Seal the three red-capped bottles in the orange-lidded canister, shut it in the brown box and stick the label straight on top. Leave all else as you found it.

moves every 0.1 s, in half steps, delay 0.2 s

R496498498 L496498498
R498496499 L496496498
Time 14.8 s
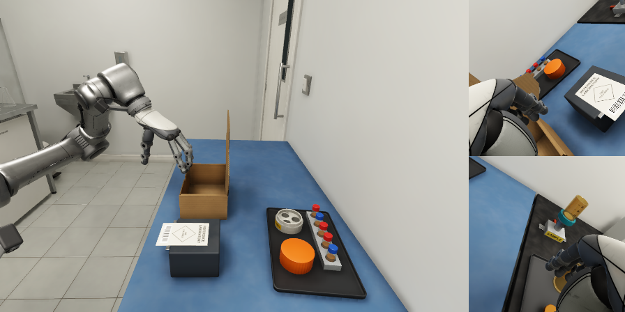C524 R463587278500600500598500478103t509490633i525612635m507613635r489613631e410540200 L456571397500600500402500522104t509510633i525388635m506387635r489387631e377576445

R498490499e501494503 L498488499e500490500
R496480498e502484501 L498480499e500480500
R496470498e502474501 L496470498e500472500
R496464498e502468501 L496462498e500464500
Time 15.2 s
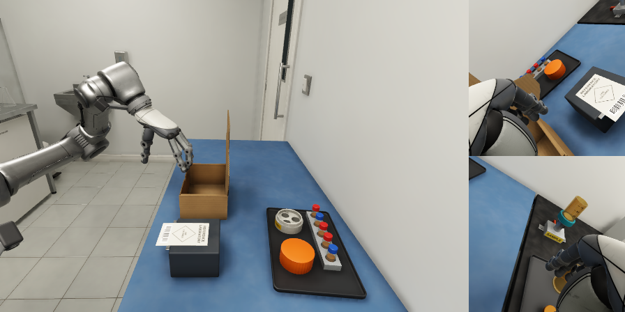C524 R463585278500600500598500478103t509490633i525612635m507613635r489613631e410538200 L456569397500600500403500522104t509510633i525388635m506387635r489387631e377574445

R498456499e501462503 L496456498e500458500
R498448499e501458503 L496448498e501450498
R496450498e501458503 L496450498e501452498
R496458498e502460501 L498456499e500456500
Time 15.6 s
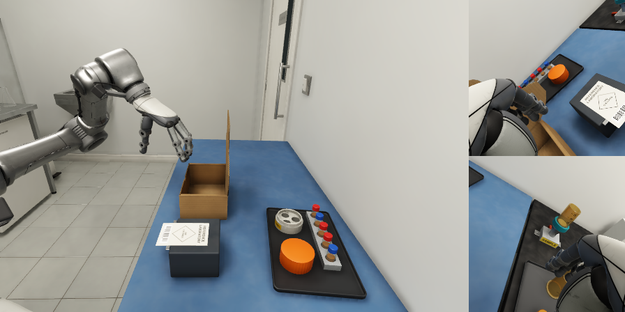C524 R463576278500600500598500478103t509490633i525612635m507613635r489613631e410530200 L456560397500600500402500522104t509510633i525388635m506387635r489387631e377565445

R499458497e502460501 L498456499e500456500
R498456499e501460503 L498454499e500456500
R496458498e501464503 L496458498e500460500
R496464498e502468501 L496464498e500466500
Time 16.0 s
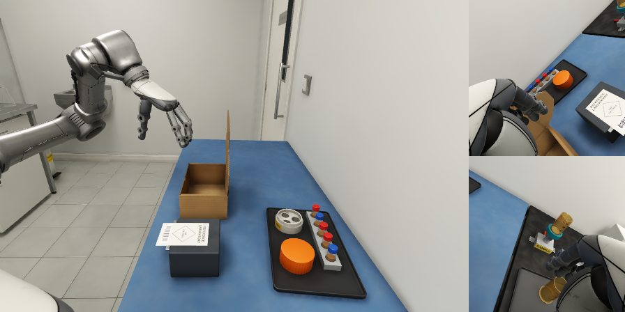C524 R463567278500600500598500478103t509490633i525612635m507613635r489613631e410520200 L456550398500600500402500522104t509510633i525388635m506387635r489387631e377556445

R498464499e504468502 L497464496e500466500
R498460499e504464502 L497460496e500460500
R496454498e502458501 L496454498e500454500
R496452498e501456503 L496452498e500454500
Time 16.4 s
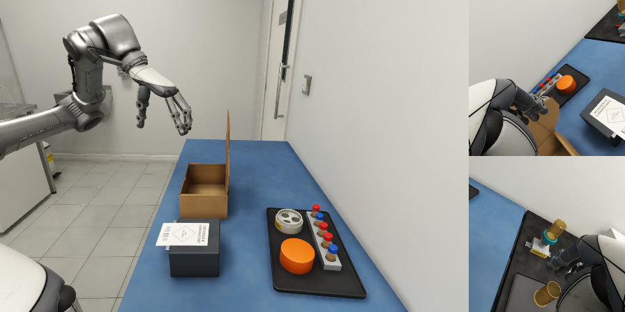C524 R463559278500600500598500478103t509490633i525612635m507613635r489613631e410513200 L456543397500600500402500522104t509510633i525388635m506387635r489387631e377548445

R496456498e501460503 L496454498e500456500
R497460496e502464501 L496458498e500460500
R497462496e502462501 L496460498e500460500
R498458499e503460504 L496458498e500458500
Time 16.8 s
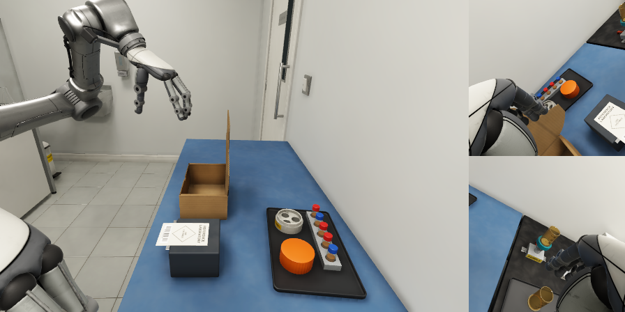C524 R463549278500600500598500478103t509490633i525612635m507613635r489613631e410503200 L456533397500600500402500522104t509510633i525388635m506387635r489387631e377538445

R498454499e503460504 L496454498e500456500
R496454498e501460503 L496454498e500454500
R496460498e501464503 L496458498e500458500
R496462498e503466504 L496462498e500462500
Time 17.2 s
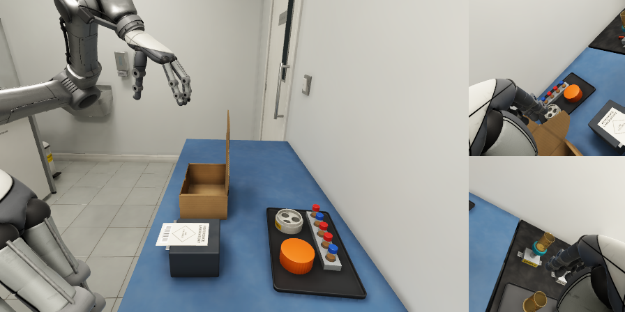C524 R463540278500600500598500478103t509490633i525612635m507613635r489613631e410494200 L456524397500600500402500522104t509510633i525388635m506387635r489387631e377529445

R496462498e504464502 L498462499e502462501
R496458498e504460502 L498458499e502458501
R496454498e503458504 L496454498e500454500
R496452498e501458503 L495452497e500452500
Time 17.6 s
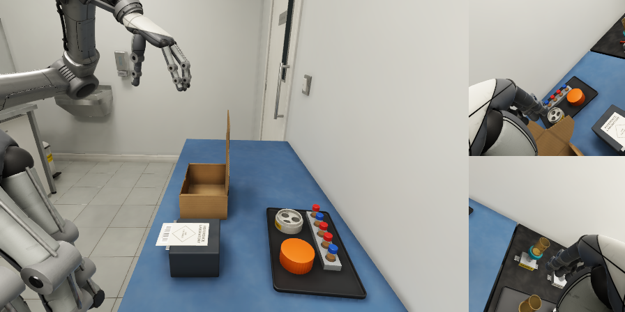C524 R463532278500600500598500478103t509490633i525612635m507613635r489613631e410486200 L456516398500600500402500522104t509510633i525388635m506387635r489387631e377521445

R496456498e501462503 L496456498e500456500
R497462496e503466504 L496460498e503460499
R499466497e504466502 L497464496e502464501
R498472499e504468502 L497470496e500468500
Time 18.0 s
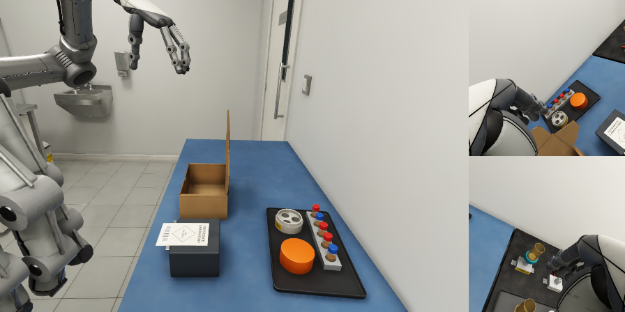C524 R463523278500600500598500478103t509490633i525612635m507613635r489613631e410477200 L456507397500600500402500522104t509510633i525388635m506387635r489387631e377512445

R496480498e504478502 L496478498e500478500
R496488498 Le500490500
hold
hold
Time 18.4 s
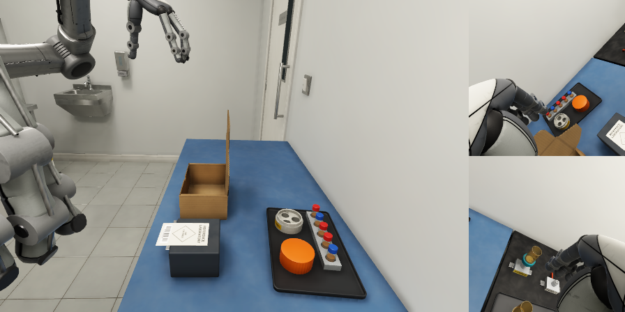C524 R463519278500600500598500478103t509490633i525612635m507613635r489613631e410472200 L456503397500600500402500522104t509510633i525388635m506387635r489387631e377508445

hold
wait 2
L496496498 B501504501
B504510503
B506518505
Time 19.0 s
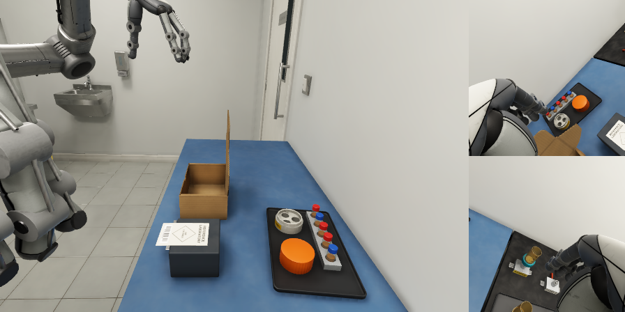C524 R463519278500600500598500478103t509490633i525612635m507613635r489613631e411472201 L456503397500600500402500522104t509510633i525388635m506387635r489387631e377508446

B509525508
B511531510
B513537511
B514542513
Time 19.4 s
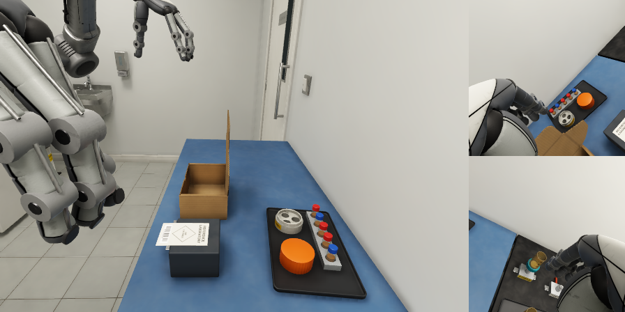C524 R468519288500600500598500480103t509490633i525612635m507613635r489613631e419472212 L459502407500600500402500520104t509510633i525388635m506387635r489387631e380508456

B516547514
B518551516
B519556517
B520559518
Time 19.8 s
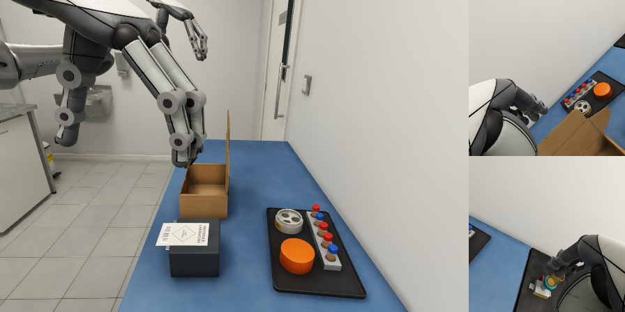C524 R479519311500600500599500484103t509490633i525612635m507613635r489613631e433472234 L464502430500600500401500516104t509510633i525388635m506387635r489387631e384508476

B521561518
B521562519
B521562519
B521562519
